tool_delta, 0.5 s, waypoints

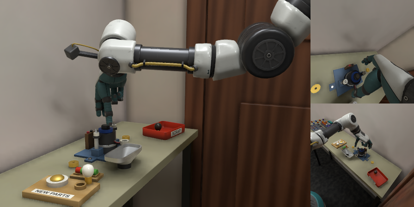R -131 183 810, 0 100 0, -33 0 94, 94, tips 15 -7 124, 23 101 125, 6 103 125, -10 40 66, -21 39 60. Base. Camera 284, 0 18 98, 100 0 0

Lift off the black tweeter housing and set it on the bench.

R500499520500500501467t500518500i500483500m500482500r500500500l500500500 B500500500
